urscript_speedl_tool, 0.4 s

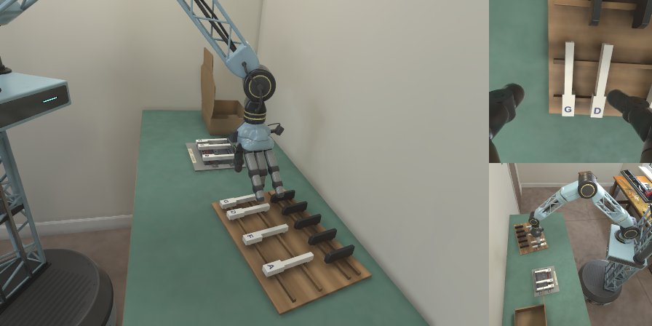R 55 444 748, 1 100 0, 45 -1 -89, 97, tips 0 -66 176, 30 124 157, 0 54 178, -30 124 157. Base. Camera 555, 5 47 88, 100 -10 0

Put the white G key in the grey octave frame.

speedl(in_tool([0.001, 0.000, 0.012, 0.03, 0.01, 0.00]), a=5)
rq_move(144)
set_thumb([0.000, 0.025, 0.000])
set_index([0.000, 0.000, 0.000])
set_middle([0.000, -0.035, -0.042])
set_ring([0.000, 0.000, 0.000])
set_base([0.000, 0.000, 0.000])
